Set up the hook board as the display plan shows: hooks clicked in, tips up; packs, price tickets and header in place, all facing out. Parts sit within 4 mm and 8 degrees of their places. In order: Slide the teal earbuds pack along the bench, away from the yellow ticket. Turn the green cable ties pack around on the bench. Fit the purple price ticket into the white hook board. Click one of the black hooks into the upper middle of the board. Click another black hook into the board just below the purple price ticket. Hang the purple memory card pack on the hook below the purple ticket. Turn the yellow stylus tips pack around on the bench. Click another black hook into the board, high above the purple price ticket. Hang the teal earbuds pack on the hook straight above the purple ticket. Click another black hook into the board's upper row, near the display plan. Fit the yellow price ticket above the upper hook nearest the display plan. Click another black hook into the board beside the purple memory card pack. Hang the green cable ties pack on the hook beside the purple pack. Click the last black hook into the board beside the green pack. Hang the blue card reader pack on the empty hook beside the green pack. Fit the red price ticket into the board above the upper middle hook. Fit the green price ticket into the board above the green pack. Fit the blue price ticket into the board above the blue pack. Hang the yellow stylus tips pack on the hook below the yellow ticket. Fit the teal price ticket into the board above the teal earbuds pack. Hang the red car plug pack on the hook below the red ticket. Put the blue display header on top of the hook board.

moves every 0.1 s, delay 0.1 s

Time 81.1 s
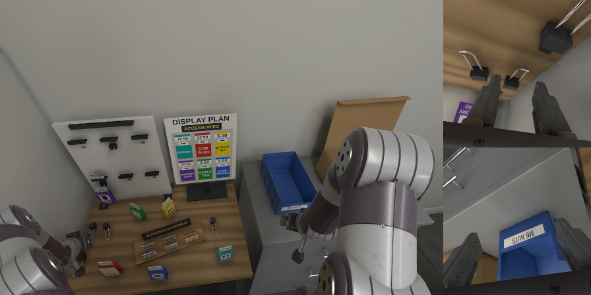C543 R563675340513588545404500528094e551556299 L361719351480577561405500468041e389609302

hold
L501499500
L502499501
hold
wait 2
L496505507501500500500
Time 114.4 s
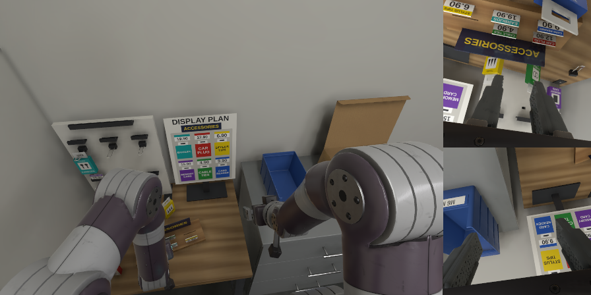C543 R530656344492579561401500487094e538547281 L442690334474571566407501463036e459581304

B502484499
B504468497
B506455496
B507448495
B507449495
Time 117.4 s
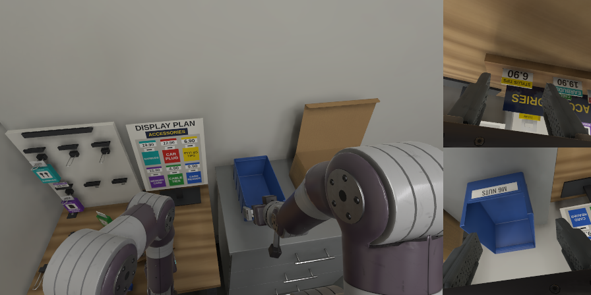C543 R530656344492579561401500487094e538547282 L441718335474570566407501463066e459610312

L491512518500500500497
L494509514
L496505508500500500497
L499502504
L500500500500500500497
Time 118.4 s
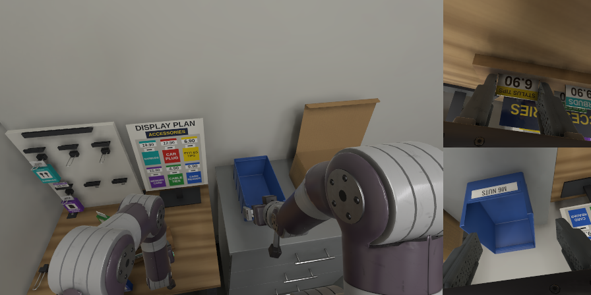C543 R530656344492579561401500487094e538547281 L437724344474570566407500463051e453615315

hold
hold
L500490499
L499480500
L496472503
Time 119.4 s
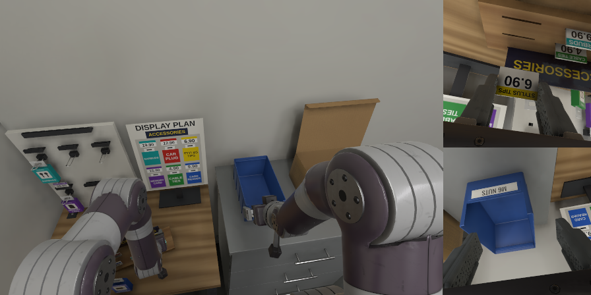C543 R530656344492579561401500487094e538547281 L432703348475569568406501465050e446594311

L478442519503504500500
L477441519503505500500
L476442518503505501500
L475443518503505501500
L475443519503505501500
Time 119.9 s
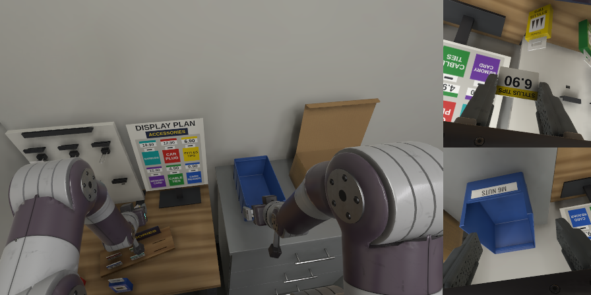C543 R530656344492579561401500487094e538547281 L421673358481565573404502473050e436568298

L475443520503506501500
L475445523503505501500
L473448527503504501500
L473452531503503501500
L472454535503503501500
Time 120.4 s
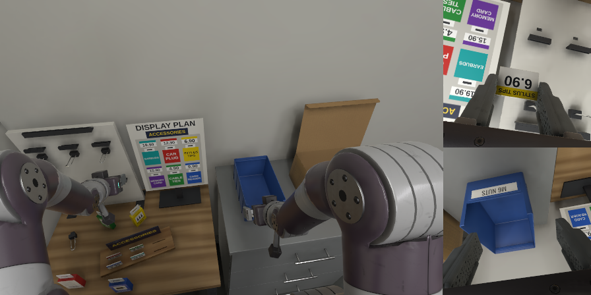C543 R530656344492579561401500487094e538547282 L407644369487561578402502482050e432554286

L472458538503502501500
L473463539503502501500
L478471533503501501500
L485480523
L493489512
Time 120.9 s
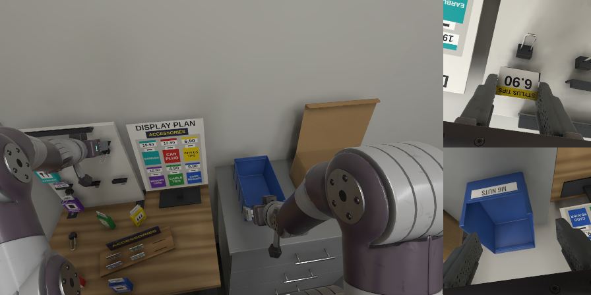C543 R530656344492579561401500487094e539547281 L393624388489558581401501486050e427551291

hold
hold
L502499499501500500500
hold
hold
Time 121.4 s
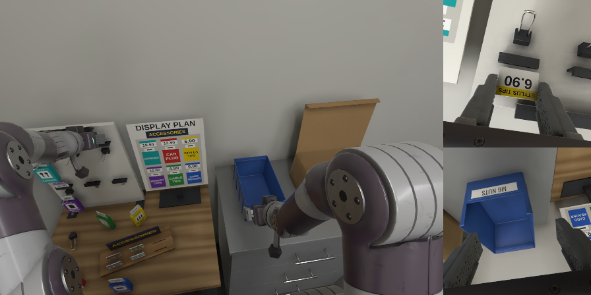C543 R530656344492579561401500487094e539547281 L391622391488557582401501486050e426552292

L500500505
L500502509499500501500
L500504508
L500504504
L501504501498501499500
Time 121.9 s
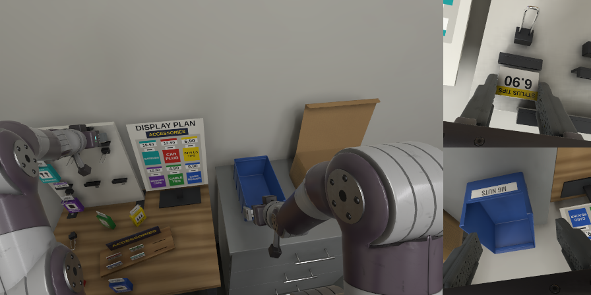C543 R530656344492579561401500487094e539547281 L391623394488557581401500486050e425554295

L501503500494501499500
L501503501491500498500
L501503502489500498500
L499503501490501499500
L499503499494504500500
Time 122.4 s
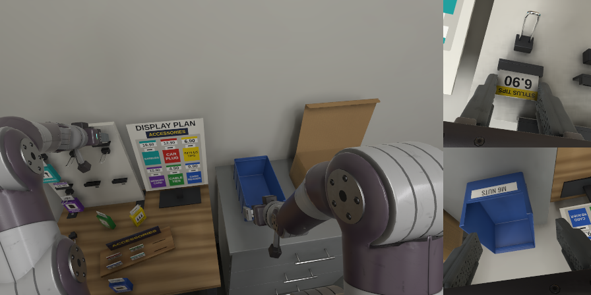C543 R530656344492579561401500487094e539547281 L392625396490567574401501487050e424555298

L500501499498504500500
L500500499500503500500
hold
hold
hold
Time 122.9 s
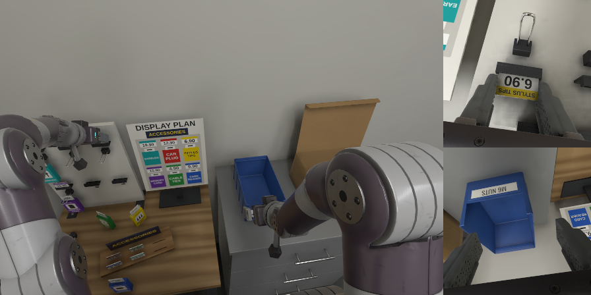C543 R530656344492579561401500487094e539547281 L391626396494570571400500491050e423557299

L501499498500500500516
hold
hold
hold
L501494494
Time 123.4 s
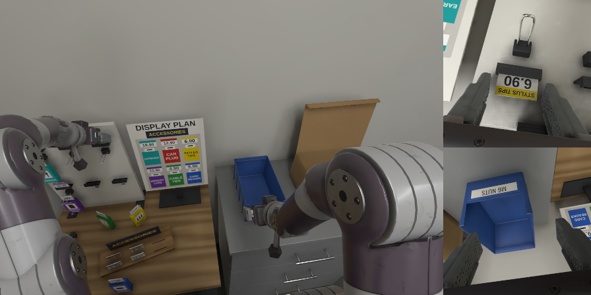C543 R530656344492579561401500487094e539547281 L391626396494570571400500491066e423557299

L501487486
L499489474496500499497
L495501463491501498500
L488519459488501497497
L482536460488501497500
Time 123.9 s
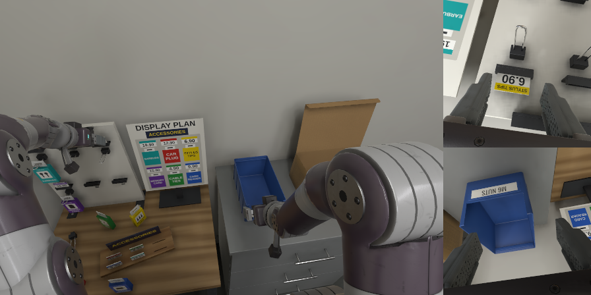C543 R530656344492579561401500487094e538547281 L390624386495574567400501491063e424552293

L478547465491501498497
L477551471495500499500
L477553474497500500497
L477552476498500501500
L477552476498500501497
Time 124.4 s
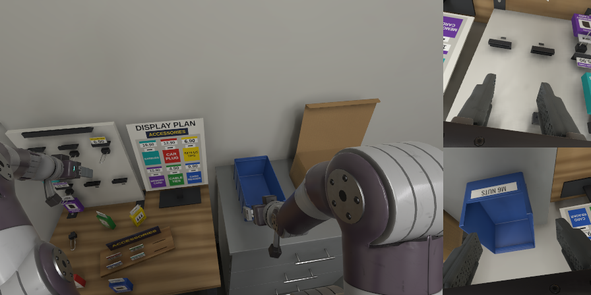C543 R530656344492579561401500487094e539547281 L379647370498582557400503493054e414558294

L477553477
L476552478499500501497
L476552478498500501500
L476552478498500501497
L476552478
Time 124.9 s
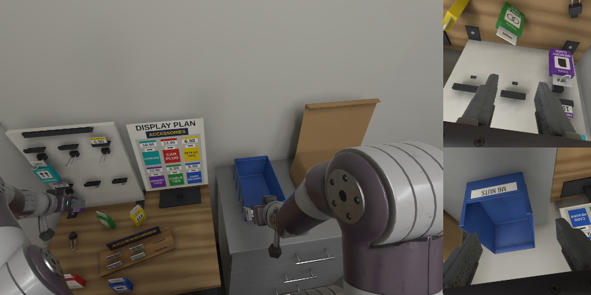C543 R530656344492579561401500487094e539547281 L366675359498584554400502493048e399573297

L476552479499500501500
L476551480498500501500
L477551480
L477549480499500501500
L479543483499500501500
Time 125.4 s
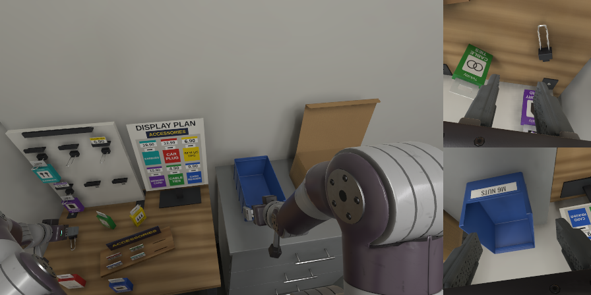C543 R530656344492579561401500486094e539547281 L353704348498586551400501493045e385597296

L484532487
L490519492
hold
L500500499499500501500
hold
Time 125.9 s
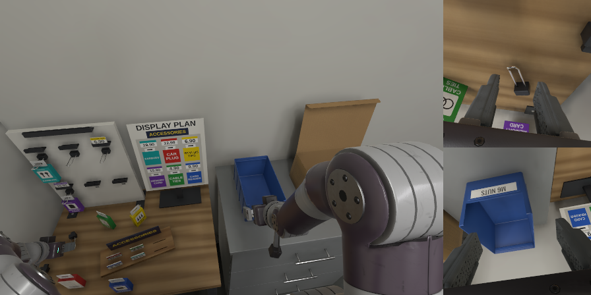C543 R530656344492579561401500487094e539547281 L346719342497586551400501494045e380612293

hold
hold
L498506508500499500500
L497513516
L498517518
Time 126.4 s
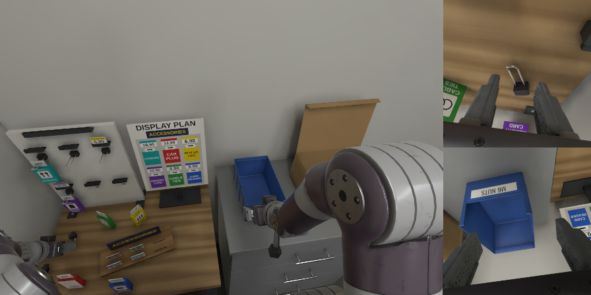C543 R530656344492579561401500487094e539547282 L345720344497587550400500493045e380613294

L498516516
L500512512
L500507507501499501500
L500503503
hold
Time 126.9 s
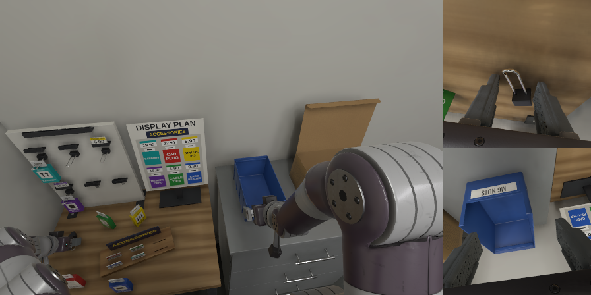C543 R530656344492579561401500487094e539547281 L344728351497587550400500493045e382624297

hold
L501499500500500500460
L501499499500500500460
L501498499500500500470
hold
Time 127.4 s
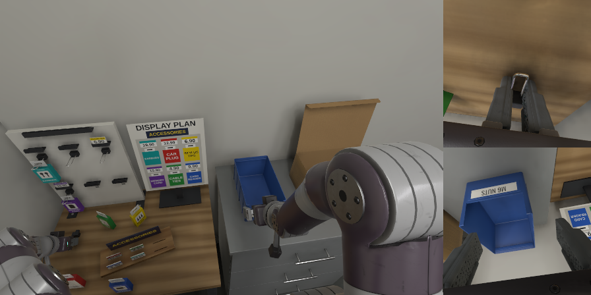C543 R530656344492579561401500487094e539547281 L344728352496587550400500492016e382625297

hold
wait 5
L502484501
L504469505
L508454513
L514447521500499500500
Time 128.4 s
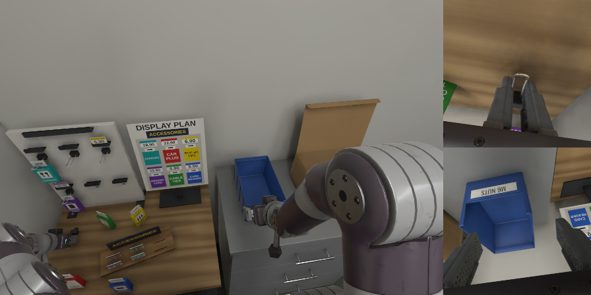C543 R530656344492579561401500487094e539547281 L345722352496586550400500492016e383618298

L522447529500498500500
L531455534499498499500
L537468538499497499500
L539479540500497499500
L533490535501498500500
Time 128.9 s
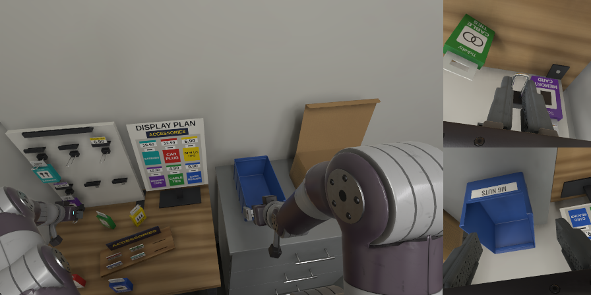C543 R530656344492579561401500487094e539547281 L357699368494587549401500488016e393598307

L523496526501499501500
L512499514
L505499505501500500500
hold
hold
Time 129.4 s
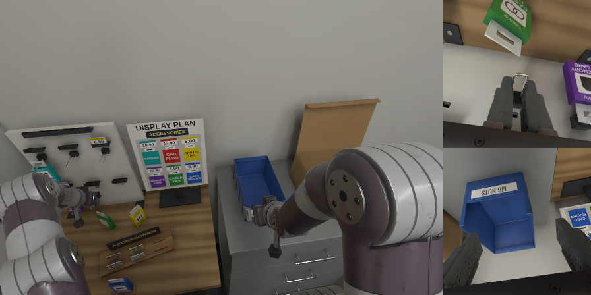C543 R530656344492579561401500487094e539547281 L367697379493586550401500486016e400597313

L499499498
L497499499500500501500
L496496503
L495493507
L497494509
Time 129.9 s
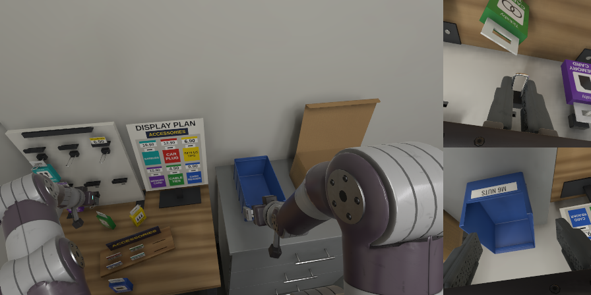C543 R530656344492579561401500487094e539547281 L366697380492586550401500486016e400597313

L498496509
L499497509
L499498509
L500498509
L499498509
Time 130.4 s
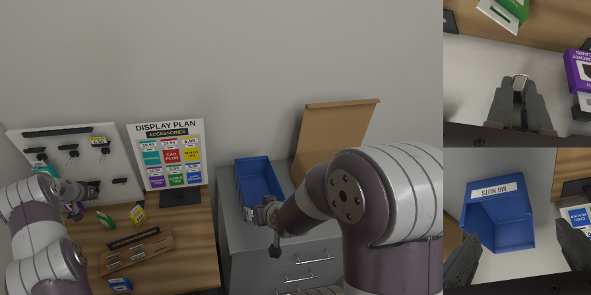C543 R530656344492579561401500487094e539547281 L365695385493586550401500486016e400600314

hold
hold
L500498500
hold
L500498501
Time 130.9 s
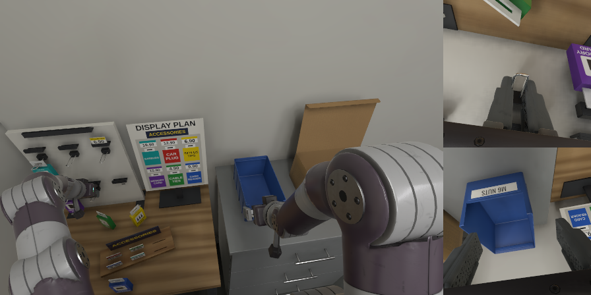C543 R530656344492579561401500487094e539547281 L364695387493586550401500486016e400602315

L499499506502500500500
L499500510503500501500
L498500514
L497500516503499501500
L497500516
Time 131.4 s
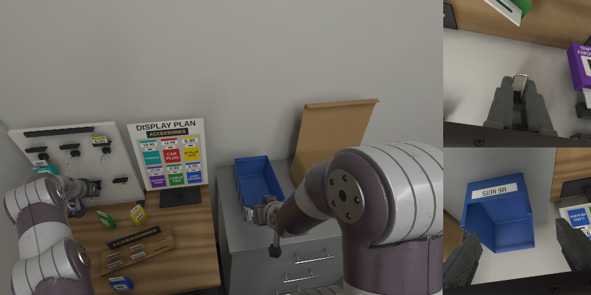C542 R530655345492579561401500487094e538547283 L364695390493586550401500486016e400604318

L497501515504500501500
hold
L497500514
L498499506502500501500
L500498498501500501500
L500498497
L501498497
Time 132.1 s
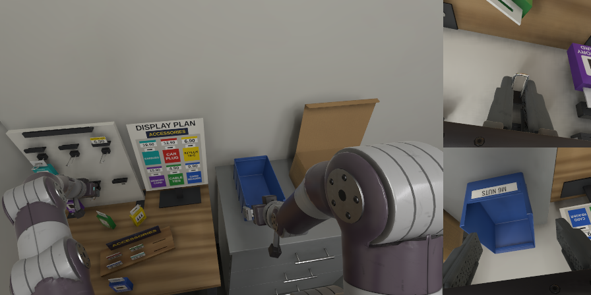C543 R530656344492579561401500487094e539547282 L364695388492586550401500486016e401602315

hold
L501498498500500500500
hold
hold
L501498497500500500520
